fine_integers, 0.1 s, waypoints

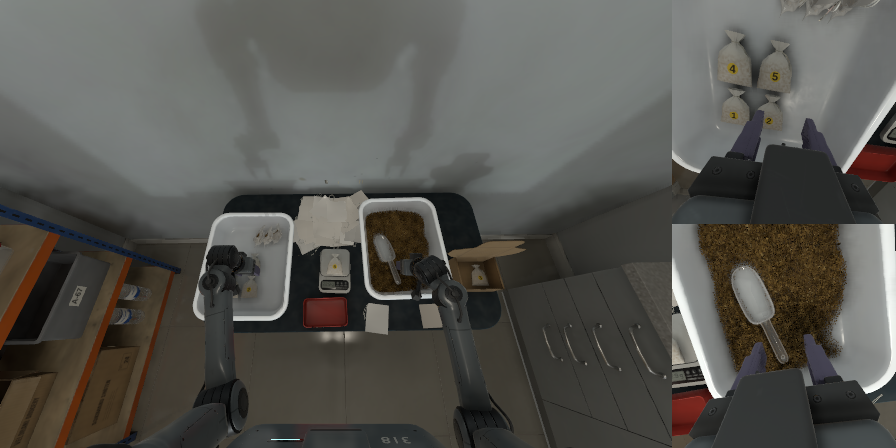R 422 -268 129, 31 0 -95, 0 -100 0, 56. L 399 329 115, 0 0 -100, 1 -100 0, 56. Base. Head 0 66. Camera 219 0 962, 41 0 -91, 0 -100 0
42186,-26839,12923,31006,13,4872,5568,39905,32933,11509,31406,110,62,5553,0,0,0,-7,11513

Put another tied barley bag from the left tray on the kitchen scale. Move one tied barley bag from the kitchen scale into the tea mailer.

44192,-18840,12923,31036,197,4908,5568,39306,35334,9309,31463,160,67,5554,4,-3,3,17,11506
